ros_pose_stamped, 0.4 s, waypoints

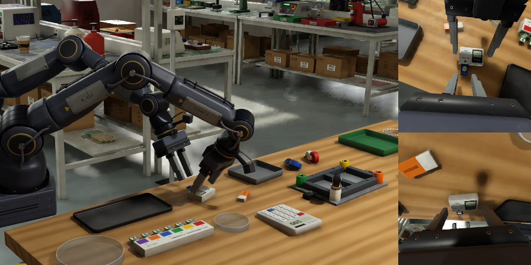R 497 -412 42, -19 46 -87, -93 -38 0, 81. L 484 -335 48, 19 -46 -87, -93 -38 0, 31. Camera -381 -1655 661, 54 79 -29, 83 -56 2
right_pose: {position: {x: 0.4973, y: -0.4120, z: 0.0418}, orientation: {x: -0.802, y: 0.539, z: 0.216, w: 0.144}}
right_gripper: {position: 0.0810}
left_pose: {position: {x: 0.4839, y: -0.3346, z: 0.0481}, orientation: {x: 0.802, y: -0.538, z: 0.215, w: 0.144}}
left_gripper: {position: 0.0312}

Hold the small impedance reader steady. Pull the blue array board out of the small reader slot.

right_pose: {position: {x: 0.4941, y: -0.4025, z: 0.0218}, orientation: {x: -0.802, y: 0.539, z: 0.214, w: 0.143}}
left_pose: {position: {x: 0.4909, y: -0.3491, z: 0.0221}, orientation: {x: 0.803, y: -0.537, z: 0.213, w: 0.145}}
